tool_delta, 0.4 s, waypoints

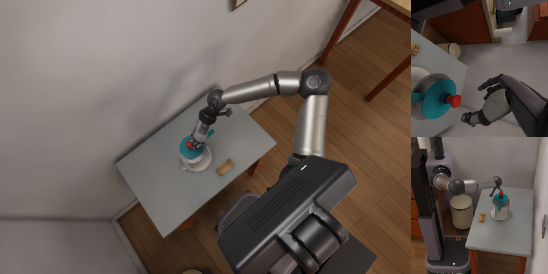R -142 839 300, -58 81 8, -12 1 -99, 38, tips 12 5 104, 12 74 105, 6 36 61, -8 34 54. Base. Camera 1113, -11 93 34, 99 11 0

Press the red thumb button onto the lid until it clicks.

R493501465500500500501t500500500i500500500m500501501r500500501 B500500500
